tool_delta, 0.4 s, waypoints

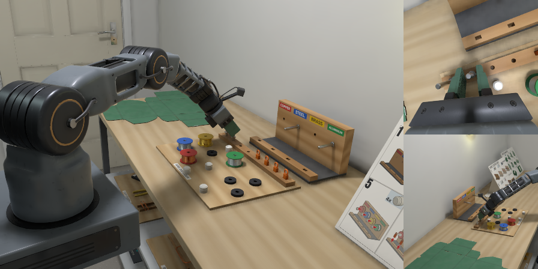R 113 449 1192, 62 77 16, 25 0 -97, 24. Base. Camera 1314, 1 37 93, 100 -2 0

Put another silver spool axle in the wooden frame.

R499501500500501499476
